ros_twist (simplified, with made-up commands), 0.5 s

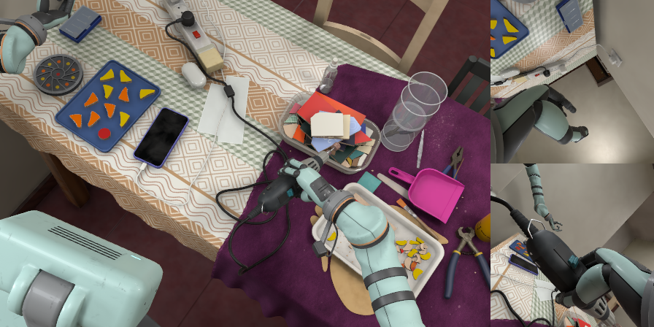R 561 -39 182, 8 60 -80, 22 77 60, 28, tips 11 14 105, 17 56 107, 2 53 106. L 568 570 290, 80 29 53, -59 17 79, 18, tips 13 -18 104, 13 -61 105, 5 -37 62. Base. Camera 126 -202 1155, 38 23 -90, 63 -77 7

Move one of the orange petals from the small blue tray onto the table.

right_twist: {linear: {x: 0.000, y: 0.000, z: 0.000}, angular: {x: 0.00, y: 0.00, z: 0.00}}
right_gripper: {position: 0.013}
right_thumb: {thumb_x: 0.000, thumb_y: 0.000, thumb_z: 0.000}
right_index: {index_x: 0.000, index_y: 0.000, index_z: 0.000}
right_middle: {middle_x: 0.000, middle_y: 0.000, middle_z: 0.000}
left_twist: {linear: {x: -0.054, y: 0.031, z: -0.166}, angular: {x: -2.56, y: -0.45, z: 0.92}}
left_gripper: {position: 0.018}
left_thumb: {thumb_x: 0.000, thumb_y: 0.000, thumb_z: 0.000}
left_index: {index_x: 0.000, index_y: 0.000, index_z: 0.000}
left_middle: {middle_x: 0.000, middle_y: 0.000, middle_z: 0.000}
cmd_vel: {linear: {x: 0.000, y: 0.000}, angular: {z: 0.000}}
